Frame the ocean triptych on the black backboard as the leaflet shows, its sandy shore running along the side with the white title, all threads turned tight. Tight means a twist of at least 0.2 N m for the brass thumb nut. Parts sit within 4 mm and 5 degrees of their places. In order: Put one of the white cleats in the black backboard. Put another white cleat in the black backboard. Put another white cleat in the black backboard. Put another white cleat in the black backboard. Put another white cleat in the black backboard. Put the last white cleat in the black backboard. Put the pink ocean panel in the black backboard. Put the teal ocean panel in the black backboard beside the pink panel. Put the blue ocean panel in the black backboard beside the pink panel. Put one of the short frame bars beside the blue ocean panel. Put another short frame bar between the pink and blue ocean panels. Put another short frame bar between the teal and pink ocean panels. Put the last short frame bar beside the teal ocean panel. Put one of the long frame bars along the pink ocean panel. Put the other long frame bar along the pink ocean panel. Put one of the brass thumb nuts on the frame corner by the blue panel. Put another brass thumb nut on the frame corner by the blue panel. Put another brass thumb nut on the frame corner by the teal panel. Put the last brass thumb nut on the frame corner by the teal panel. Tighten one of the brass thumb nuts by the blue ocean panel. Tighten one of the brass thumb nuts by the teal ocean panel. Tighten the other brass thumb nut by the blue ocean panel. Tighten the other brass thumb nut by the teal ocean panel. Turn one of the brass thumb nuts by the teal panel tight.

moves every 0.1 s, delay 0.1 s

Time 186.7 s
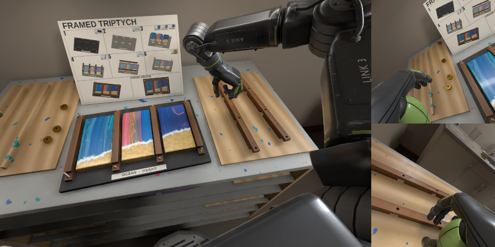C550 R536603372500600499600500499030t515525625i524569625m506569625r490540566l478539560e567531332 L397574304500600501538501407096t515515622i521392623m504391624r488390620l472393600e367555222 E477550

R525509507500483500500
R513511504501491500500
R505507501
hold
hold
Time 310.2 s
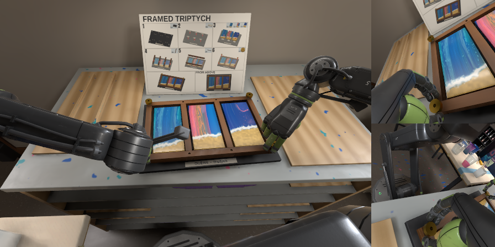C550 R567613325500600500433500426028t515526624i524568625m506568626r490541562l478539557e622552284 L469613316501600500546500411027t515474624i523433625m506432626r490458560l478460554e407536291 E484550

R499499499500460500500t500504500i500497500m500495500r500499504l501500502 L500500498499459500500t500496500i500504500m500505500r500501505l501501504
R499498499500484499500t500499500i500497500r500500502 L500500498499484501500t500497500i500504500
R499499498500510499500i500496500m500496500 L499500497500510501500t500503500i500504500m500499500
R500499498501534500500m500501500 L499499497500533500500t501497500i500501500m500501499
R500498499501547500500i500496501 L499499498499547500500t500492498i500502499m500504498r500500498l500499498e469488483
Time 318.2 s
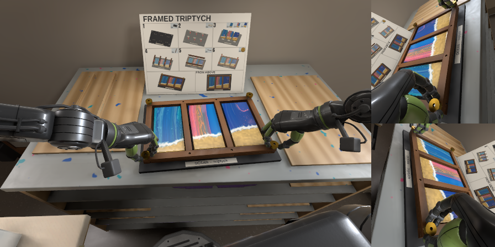C550 R567612325500600499414500550019t515530624i524562625m506564625r490541557l479541552e629564253 L470613315500600500423500437018t515469624i523437625m506435625r490459557l478459552e392524275 E484550

R500499499500514500500 L499499499500513500500e517479503
R499498499500510500500 L499498499500510500500
Rt501508498r499501499l500500499
Le502498500
hold
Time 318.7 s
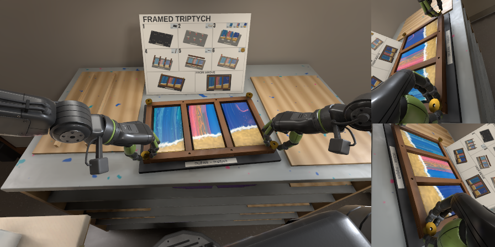C550 R567612325500600499423500564019t515530624i524562626m506564625r490542556l478542551e629564250 L469613315500600500414500450019t514470624i523437625m507435625r490458556l478459551e397517275 E484550

hold
hold
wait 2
L498498500
hold
hold
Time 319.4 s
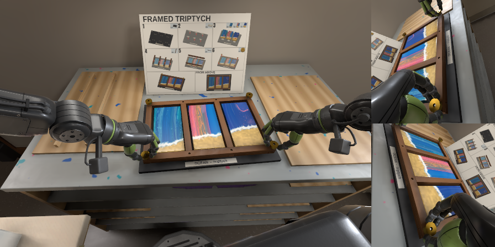C550 R567612325500600499423500564019t515530624i524562626m506564625r490542556l478542551e629564250 L469613316500600499414500450019t515470624i524437625m507435625r490458556l478459551e397516275 E484550

R500499499500496500500t502507498r500501500 L498499500500496500500t500493499r500499500e506494500
R500499499500491500500t501503499i499498499m500498499 L498500499500491500500t500497499i500502499m500502499e505494500
R499499499500485499500t500499500i500501500m500501500r500499500 L499500499500484501500t500501500i500499500m500499500r500501500
R499499499500479499500t499497500i500502500m500503500r500499500 L499499499500478500500t500503500i500497500m500498500r500501500
R499499499500476500500t499496500i500503500m500504500 L498499500501475499500t501503500m500498500
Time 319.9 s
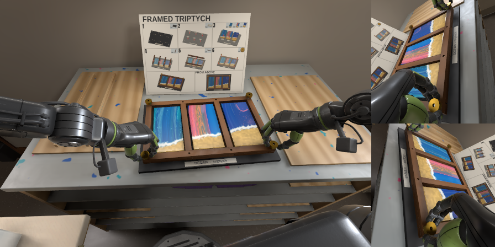C550 R567612325500600499413501549021t516529624i524564626m506565625r490542556l478542551e628564253 L469613316499600499424499435021t514471624i524437625m507434626r490458556l478459551e395518275 E484550

R499499499500474500500i500503500 L498499501501474500500
R500499500500465500500 L500499500500465500500t500501500e502520512
R500499500500455500500i500503500r500500503l501498502 L501499500500454500500
R499499500500450500500i500502500r500499504l501498505 L500500500501450500500e530510530
R499500500500449500500r500499507l500499504 L500500499501449500500t500501500i500499500m500499500r500500503l500500502
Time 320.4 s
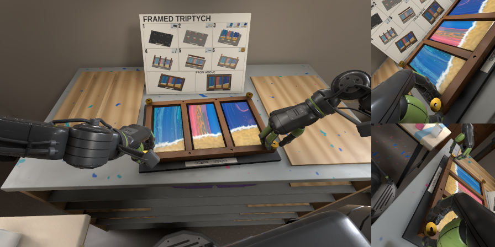C550 R567612325501600500401501485028t515526624i524568626m506569625r490542557l478540552e628558267 L469613316500600499481499402025t515473624i524434625m507432626r490459556l478459551e393533280 E484550

R499499500500448500500l500499503 L500500499500448500500r500501504l500501503e544506532
R499499499500449500500t500502501i500497500m500497500r500499506l500499505e480483545 L500500499500449500500t500501501m499501500r500501509l501502508
R498499499500449500500t500503499i499497499m500498499r500500503 L500499498500448500500t501496500i500502500m499503499r500501507
R498499499500452500500t500502500i500495500m500496500r500500502l501500503 L500500498499452500500t501491498i499504499m499505498r500500502l501501502e536512518
R499499498500472500500t500505500i500494500m500495500r500500501 L500500497499472501500t501488497i499506499m500506498r500500497l501500498
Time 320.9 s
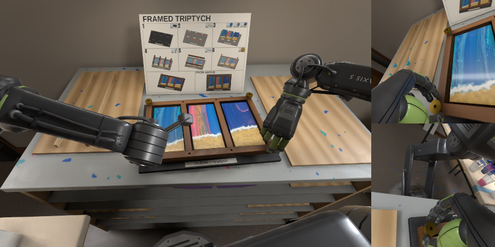C550 R567613325500600500457500410024t515528624i524566625m506567625r490540565l478539559e619549291 L469613316501600501570500428024t515473624i524434625m506433625r490460565l479461558e413538294 E484550

R499499498500498500500t500498500i500496500 L499499498500497501500t501489497r500500497
R500499498501523499500t500499500i500499500m500499500 L499499498500522501500t502489497m500504499r500500497l501499498
R500499499501541499500t501505499i499498499m500499499r500500499 L498499499499540501500i500504499r500500497l500500498
R500498499500550500500t501511498i499496498m500497498r500500497l500500498 L498499499499549501500l500500498e464488480
R500498500500551500500t501513497i499494498m500494498l501500497 L499500499500551500500r500499497l500500498
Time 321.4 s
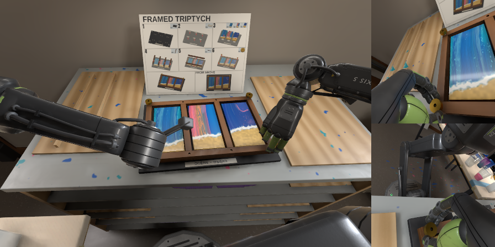C550 R567613325501600500434501425020t515528624i524562625m506564625r490540566l479539559e620550290 L469613316500600500550500413019t516470624i524436625m506437624r490460560l479460555e412537294 E484550

R499498500500551500500t501511497m499494497r500500497 L499499499500551500500t499489497r500499497l500499498e459491471
R499498499501551500500i499494498m499492497r500500497l501501497 L498499499500551500500l500499498
R500498499501551500500r500500497e510522450 L498499499500551500500i499504499m500503499r500499498e467492469
R500498499500550500500r500500497l500500498 L498499499500550500500l500499499
R499498500500539501500r500500497l500500498 L499499499500539500500
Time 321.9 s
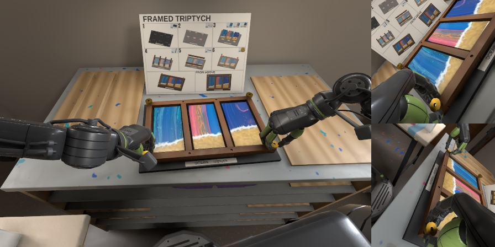C550 R567613325501600499401501512018t515530624i524562625m506564625r490540561l479540555e628560265 L469613316500600500458500409018t516469623i524436625m506437624r490459557l478459552e392533279 E484550

R500498499500526501500 L499499499500527500500t498491498i499506499m500504499r499499499l500499499e502481493
R500498499500521500500e500507482 L499500499499522500500
R500498499500520499500r500501498l500501498 L499500499499520500500
R500498499500519499500i499494499m500494498 L498499499500519500500t499492498i499505499r500499500e518474501
Rt500504499i500497499m500497499r500500499l500500499 Lt500496499i500502499m500502499
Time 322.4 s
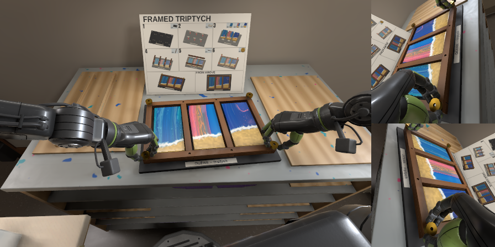C550 R567613325500600499418501557018t515530624i524562625m506564625r490540558l479540552e629564252 L469613316499600499421499439018t515469624i524436625m506436624r489458556l478458551e393522275 E484550

R500497499501499500500t500499500i500501500m500501500r500499501l500499501 L499500499500498499500t500501500i500499500m500499500r500501500e501499500
R500498499500484500500t500497500i500502500m500502500 L500500498499485499500t500503500i500497500m500497500r500501500e483525499
R499499500500471500500t500496500i500503500m500503500 L499500499500472500500t500503500e473545499
R498499500500464500500t500497500 L498500500501464500500
R499499499500458500500t500499500 L499498501501457500500
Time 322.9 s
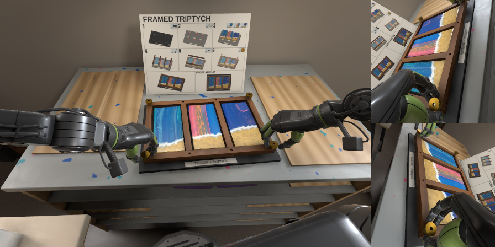C550 R567612325500600500407500536024t515527624i524565625m506567626r490540558l478539553e629563255 L469614315500600499437499423024t515472624i524433625m505433625r490458556l478458551e390528275 E484550

R500499499500452500500 L501498501501453500500e518516524
R500500500500449500500i499501500r500500502l501500502 L501499500501451499500m500501500
R499499500500448500500t500499500i499502500l501499503 L501499500501449499500t500501500m501500500r500501502l500501501e539507533
R498499499500449499500r500501505l500500505 L500499500500449500500i500499500r500501506l500501503e545501532
R498499499500449500500m500499499r500501506l500500505 L500499499500450501500i499500500m501499501r500501510l501503509e546499528
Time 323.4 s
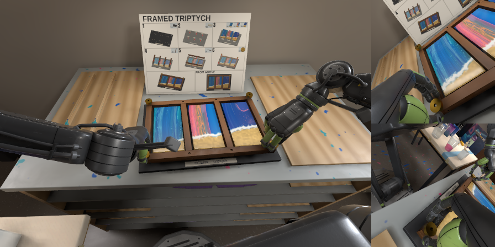C550 R567612325500600500415500448026t515526624i524567625m506568626r490540560l479539555e625555277 L469613316501600500521500402026t515473624i524433625m506433625r490459557l478459551e399537286 E484550

R499499499500449500500t500504500i500498500m500497499e478482542 L500500498500450501500t501496500i499502500m500501500r500500507l501502507
R499499499500452500500t500502501i500497500m500496500 L500500498500453501500t501491498i499505499m500503499r500500501l501500502
R499499499500472500500t500503500i500496500m500496500l500500501 L500499498499473500500t501488497i500506498m500505498r500500497l501499497
R499499498500497500500t500498500i500496500m500496500 L499499498499497500500r500500497l501499497
R499499498501523499500i500496500m500496500 L499499499500522501500t502489497i500504499m500503499r500500497l501499498e488489494
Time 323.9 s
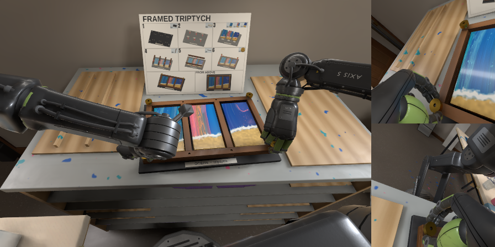C550 R567613325500600500471500404022t515528624i523564625m506564625r490541566l479539559e616547296 L469613315501600500579499439020t514471623i523436624m507436624r490460563l479460556e417541296 E484550

R499499499501542499500t500505499i500499499m500499499 L499499499500540501500r500500497l500500498
R500498499500550500500t501511498i500498499m500497498r500500498l500500498 L499498499500549501500l500500498
R500498500500551500500t501515496i499497498m500495497r500500497l501500497 L499498500500551500500t501490498r500499497l500500498e459489475
R500498500500551500500t502512497i499496499 L499499500499551500500i499505499m500503500l500499498
R500498499501551500500i499495499m500493498r500500497l501501497 L499499499500551500500r500499497e460491468
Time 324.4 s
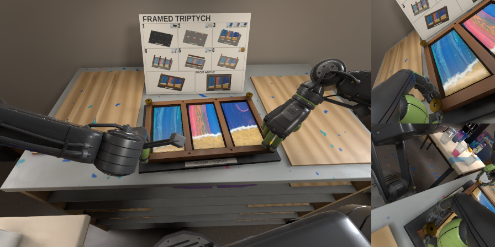C550 R567613325501600499411501455018t515530624i524563625m506564625r491541564l479539557e624553281 L469613316500600500514500401019t515470624i524436625m506437624r490459559l479460553e403536289 E484550

R499498499501551500500r499500497 L498499499500551500500t501489497r500499498
R499498499500550500500l500500498e506521453 L499499499500550500500t500488497i499506499m500503499l500499499
R500498499500539501500r500500497l500500498 L499499499500540500500r500499499
R500498499500529501500 L499499499500529499500m499504498
R500498499500522500500r500501497l500501498 L499499499500523499500e507478496
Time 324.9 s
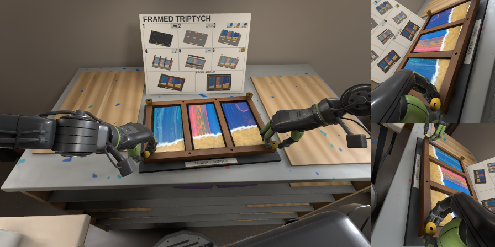C550 R567613325500600499407500537018t515530624i524563625m506563625r490540560l479540554e629563257 L469613316499600500436499423018t515469624i523435625m507436625r490458556l478458551e389530275 E484550

R499498499500521500500 L499500498500522500500
R499498499500518500500t501507498i499496499m500495498 L499499499500518500500t500493498i500505498m500503499
R500498499500507500500t500502500i500499500m500499500r500499501 L499499499500507500500t500498500i500502500m500501500
R499498499500494499500t500499500i500501500m500501500l500499501 L499499499500494500500t500501500i500499500m500499500
R499498499500479499500t500497500i500503500m500503500e500500513 L500500498500479500500t500503500i500496500m500497500e479534499
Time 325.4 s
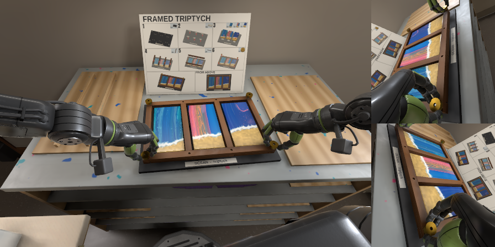C550 R567612325499600499420500560020t515530624i524564626m506564626r490541558l478541553e629564250 L469613316500600500418500442020t514470624i523435626m506436625r490458556l478458551e395519275 E484550

R499499499500468500500t500497500i500503500m500503500 L499500499500469500500
R499499499500461500500 L498499501501461500500
R500500499500455500500i500502500m500502500r500500502l501500501 L500498501501455500500
R500500500500451500500l501500502 L501498501501452499500
R499499500500449500500t500499500r500501503l500500503 L501499500501451499500t500501500r500501501l500501501e534509531
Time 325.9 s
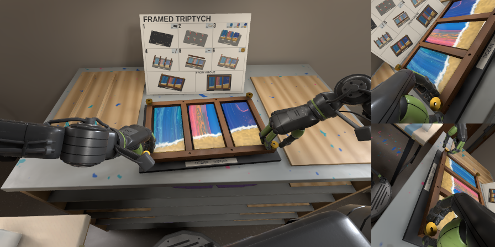C550 R568613325501600500400501496026t515527624i524567625m506568626r490540560l479540554e628560264 L469613316500600499472499404025t514472624i523431625m506433625r490458556l478458551e390535279 E484550

R498499500500448500500r500501503l500500503 L500499500501449500500m500499500r500503503l500500503
R498499499500450500500r500500504l500500503 L499499499500450501500t501502500r500502506l501502505e547502530
R499499499500449500500t500502500i500499500m500498499r500500504l501500503e479483543 L500499499500449501500t501499500r500501509l501502507e547503527
R499499499500448500500t500506499i499497499m500496498r500500501l500500501 L500499499500449501500t501494500i500502500m500502500r500500506l501502505e542509522
R499498499500458500500t500504500i500495500m500494500r500500501l500500501 L500500498500459500500t501490498i500504499m500504499r500499499l501500500
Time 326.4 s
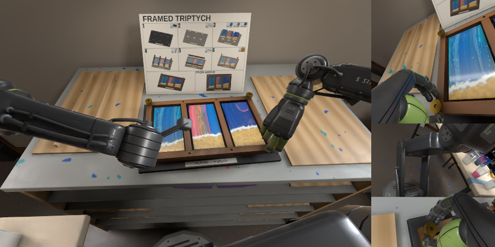C550 R567613325500600500447500415026t515527624i524567625m506567625r490540565l479539559e620550289 L469613316501600500562500422027t515474624i523431625m506432625r490460564l479461557e410538293 E484550

R499499499500482500500t500503500 L499500498500482501500t501488497i500505499m500505499r500500497
R498499498500508500500t499497501i500497501m500499501 L499499498500508501500t501489497
R499499498501532499500t499501500i499500500 L498499499500531501500t501489497i499504499m500504499r500500497l500500498e483489491
R499499499500546499500t500507498i499498499m500497498r500500499l500500499 L498499500499545501500l500500498
R500498499500551500500r500500497l501500497 L498498499499550501500r500500497l500500498e462487478
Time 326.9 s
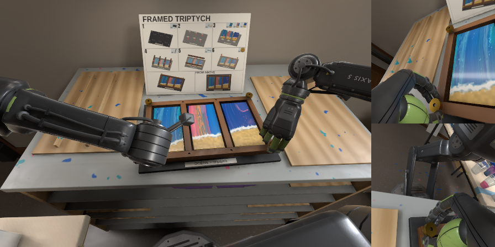C550 R567613325501600500444501417022t515528625i523563626m506564626r490540566l478539559e618549292 L469614316500600500559500419019t516470624i523436624m506436624r490460561l479460555e414540295 E484550

R500498499500552500500t501506499 L498499499500552500500r500499497l500499498
R500498499501551500500t502506499i500497499r500500497 L498499499500551500500t499489497l500499498e458492469
R500498499501551500500t502507499i500496499m500496499r500500497l500500498 L498498499500551500500l500499498
R500498499501551500500t502508498i499495499l500500498e508521450 L498499500500552500500r499499498l500499498e469488469
R499498499500547500500t502509497i499494498m500494498r500500497l500501498 L498499500501547500500
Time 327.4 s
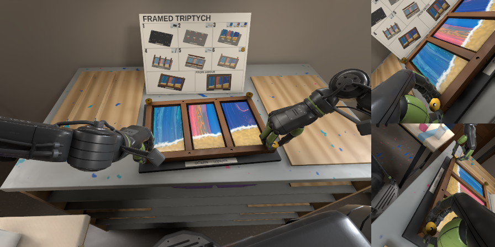C550 R567612325501600499400501500019t514530624i524564625m506564625r490540561l479539555e628558268 L469613316500600499470499405018t516469624i523436624m506436624r491459557l479459552e393535281 E484550

R499498499500535501500t502510497r500500497l500501498 L498498500501535500500
R500498499501524500500l500501498 L498499500500525500500m500504499r500498499
R500498499501520500500t503510497r500501498l500501498e500506484 L499499500500521500500e509479499
R499498499500519500500l500501498 L499499499500520500500t498491497i500504499e518469501
R499498499500517500500 L499499500500518499500
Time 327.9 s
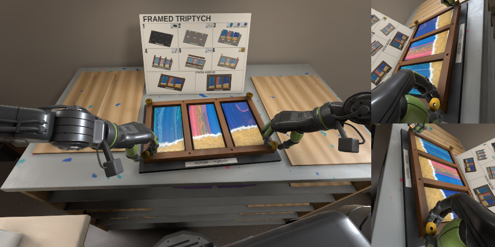C550 R567613325500600499415500553018t515530624i524563625m507564625r491541558l478541552e629564253 L469613315499600499424499435018t516468623i523435624m506435624r490457556l478458551e391526275 E484550

R500497499500510500500r499501499 L499498501501510499500
Lt498493499i500502500
R499498499 Lt498491498i500503500
R499498499501500499500r500501499 Lt499490497m500505498
Lt499489497i499505499m500506498
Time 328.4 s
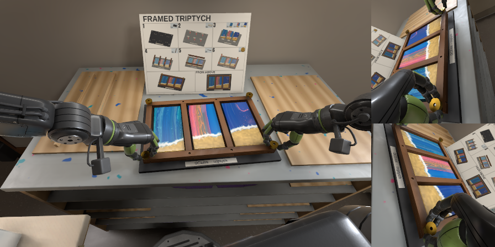C550 R567612325500600499423500563018t515530624i524563625m507564625r490542557l478542551e629564250 L469613316500600500416500446019t515469624i524436625m506435625r490457556l478458551e396518275 E484550

R499498499500500500500 L499499500
Rt501507499i499495499m499496499 L499499500500499500500t499492498i499503499m500504499
R499498499500496500500t500502500i500499500m500499500 L499500499500496500500t500498500i500501500m500501500
R499498499500489500500t500499500i500501500m500501500 L500500498500490500500t500501500i500498500m500498500
R500499499500478500500t500497500i500504500m501503500 L500501498500479500500t500503500i500497500m500497500e477538499
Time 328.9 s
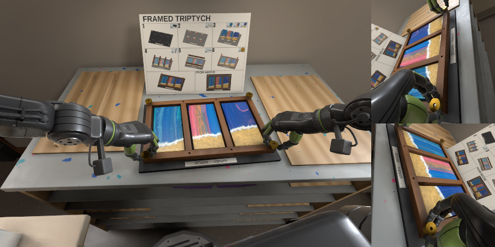C550 R567612325500600500420500560020t515530624i524564625m506564626r490542556l478541551e629564250 L469613316500600500419500442019t515470624i524436625m506435625r490457556l478458551e395518275 E484550

R499499499500467499500 L499500500500468500500
R499499499500460499500i500502500e499492532 L498499501501460500500
R500499500500455500500m500502500r500499502l500499501 L500498501501455500500
R500499500500451500500 L501499500501451499500m500501500
R499500500500449500500t500499500l501498502 L501499500500450499500t500501500r500501502l500501501e536510532
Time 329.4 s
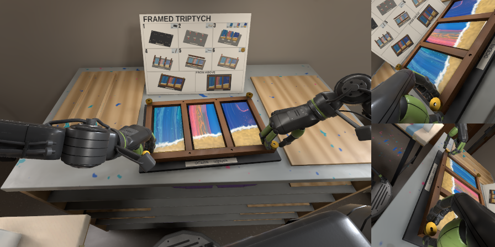C550 R568612325501600500400501494026t515527624i524567625m507568626r490542557l478541552e628560264 L469613316500600500474500403025t515472624i524433625m506432625r490457556l478458551e391535279 E484550

R498500500500448500500r500500502l501499505 L500500500500450500500t500502500i500499500m501500500r500502504l500502504
R498499499500449500500i500501500r500499506 L499500499500450501500m500499500r500503505l500501503e547502530
R499499499500450500500t500502500i499499500m499498499r500499507l500500506 L499500498500450501500t500498500m501500500r500502508l501502507e545501525
R499499499500449500500t501506499i499497499m499496498r500499504l500500503e478484539 L500498498500450500500t501493499i500502500m500503500r500501505l501501504
R499499498500460500500t500504500i500495500m500494500r500500503l500500503 L500499498500461500500t501489498i500504499m500505499r500499500l501500500
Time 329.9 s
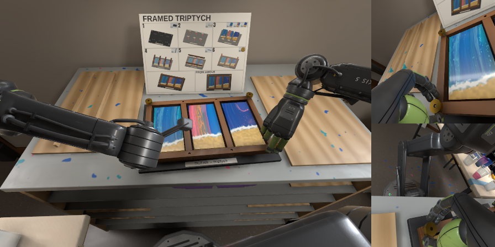C550 R567613325500600500449500414025t515527624i524567625m506568625r490540564l479539558e620550289 L469613316501600501563500423026t515473624i524432625m507432625r490460563l479461557e411539294 E484550

R499498499500485500500t500499500 L499500498499485501500t501488497i499505499m499505498r500500497
R499498498500511499500i500497501m500497501 L499500498499508501500i499504499r500500497
R499498499501534499500t499501500i499500500m500499500 L499499498500527501500t502489497i500504499m500504498r500500497l500499498
R499499499501548500500t500507499i499498499m500497498r500500499l500500499 L499499499500538500500m500504499l500499498e476488487
R500499499500553500500t501511498i499497499m500496498r500500497l501500497 L498499499499542500500t500490497r500500497l500499498
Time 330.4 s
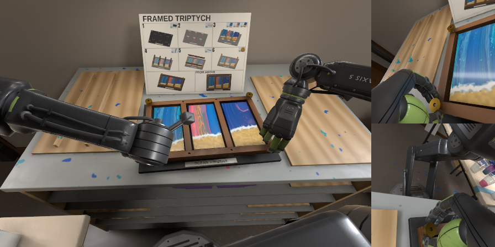C550 R567613325501600500442501419021t515528624i523563626m506564626r490540566l479539560e619549292 L469613316500600501562500421019t516469623i523436624m506435624r490460560l479460554e414541295 E484550

R500498499500553500500t501511497i500495498m500495497 L498499499500542501500r500499497l500499498
R500498499500553500500t502511497r500500497 L499499499500542501500t499490498l500499498e467492478
R500498499500552500500t502511497i499494498m499494498r500500497l501500498e511522450 L499499499500542500500
R500498499501553500500t503510497l500500498 L498499499500543500500r499499499
R499498499501552500500r500500497l500500498 L498499499500542500500e474493474
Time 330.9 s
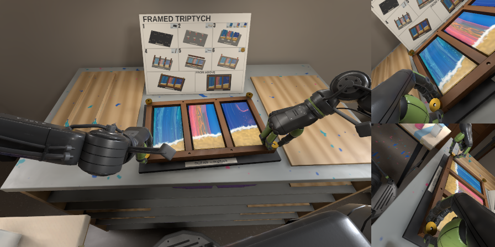C550 R567613325501600499400501505018t514530624i524563625m506564625r490540562l479540556e628559267 L469614316500600500489500401018t516469624i524436624m506435624r490459557l478458552e397536285 E484550

R500498498501550500500t503509498m500495498r500500497l500500498 L499499499500540500500
R500498499501542500500t502506499i500496499m500496499r500500499e499508470 L499499500500533500500t499494498i499502500m500503499
R499498499500519500500t500501500i500499500m500499500r500500501l500500501 L499499500500515499500t500499500i500501500m500501500
R499498499500495500500t500498500i500501500m500501500 L499499500500495499500t500502500i500499500m500499500
R500499499500472500500t500497500i500504500m500503500 L499499500500478499500t500503500i500498500m500498500e505509508
